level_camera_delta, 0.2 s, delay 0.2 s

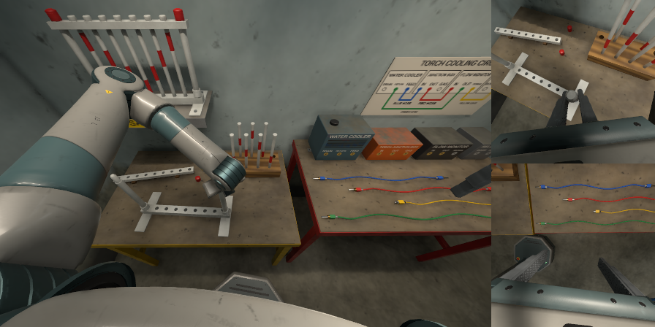R 583 344 194, 0 100 0, 99 0 -15, 128. L -103 572 350, -23 90 38, 86 0 52, 24. Base. Camera 825, 0 76 65, 100 0 0

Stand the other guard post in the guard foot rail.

R500500500500500500500 L500501500500500500515 B500500500
